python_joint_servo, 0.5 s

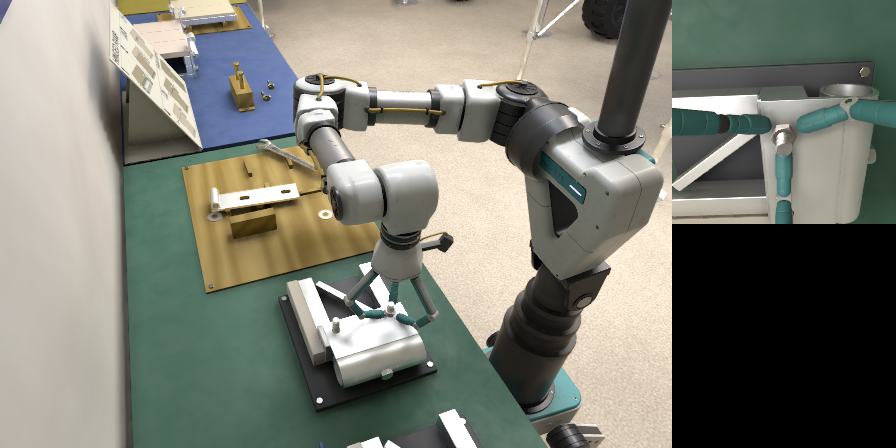R joints 103 21 -83 110 -85 96 -151, 418 41 40, 0 0 -100, 49 87 0, 25, tips 0 -19 168, 17 9 168, -16 9 168. Torso joints 211. Base. Camera 658 509 730, -21 -72 -66, -96 28 0
arm.servo_j([1.800, 0.370, -1.455, 1.923, -1.487, 1.680, -2.643])
arm.gripper.move(0.025)
arm.move_thumb(0.000, -0.019, 0.168)
arm.move_index(0.017, 0.009, 0.168)
arm.move_middle(-0.016, 0.009, 0.168)
torso.move(0.211)
base.move(0.000, 0.000, 0.000)

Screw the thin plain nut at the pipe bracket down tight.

arm.servo_j([1.805, 0.364, -1.460, 1.918, -1.488, 1.684, -2.580])
arm.gripper.move(0.017)
arm.move_thumb(0.000, -0.014, 0.168)
arm.move_index(0.012, 0.007, 0.168)
arm.move_middle(-0.012, 0.007, 0.168)
